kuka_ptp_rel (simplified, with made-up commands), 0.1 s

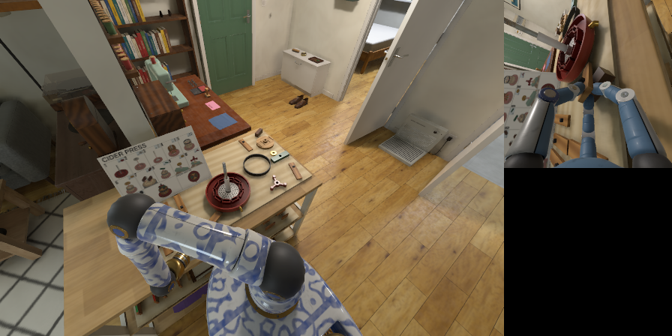R joints -40 70 15 115 -82 80 7, 393 90 62, 53 -76 -39, -22 32 -92, 10, tips 0 -14 147, 11 7 146, -11 7 146. Torso joints 592. Base. Camera 5 108 853, 55 -36 -75, -55 -83 0

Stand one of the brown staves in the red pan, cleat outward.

PTP_REL {A1 -0.05, A2 -0.28, A3 0.11, A4 0.21, A5 0.16, A6 0.06, A7 -0.04}
GRIP(0.0)
